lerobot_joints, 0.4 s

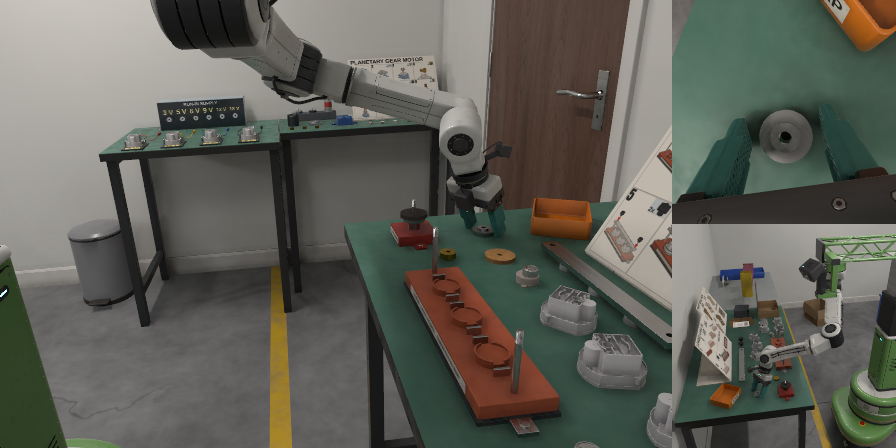R joints -82 75 107 89 -54 -57 125, 788 316 18, 35 24 -91, 57 -82 0, 59. Torso joints 453. Base. Camera 409 -632 411, 7 93 -36, 99 -9 -4
{"j1.pos": -81.8, "j2.pos": 75.2, "j3.pos": 107.0, "j4.pos": 88.7, "j5.pos": -53.9, "j6.pos": -57.1, "j7.pos": 125.0, "grip.pos": 63, "t1.pos": 452.7, "forward.pos": 0.0, "left.pos": 0.0, "turn_left.pos": 0.0}

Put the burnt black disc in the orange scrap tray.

{"j1.pos": -82.3, "j2.pos": 76.3, "j3.pos": 106.3, "j4.pos": 90.2, "j5.pos": -54.9, "j6.pos": -58.2, "j7.pos": 124.9, "grip.pos": 63, "t1.pos": 452.7, "forward.pos": 0.0, "left.pos": 0.0, "turn_left.pos": 0.0}
